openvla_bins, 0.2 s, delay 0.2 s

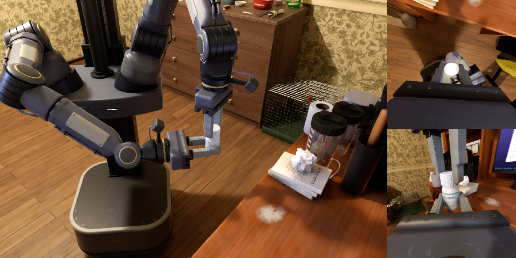R 54 43 791, 98 -10 15, 18 57 -80, 35. L 50 -1 759, -1 82 58, -51 50 -71, 34. Camera 591, 0 -82 -58

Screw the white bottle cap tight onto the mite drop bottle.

128 128 128 129 122 124 0 128 128 128 129 193 173 57
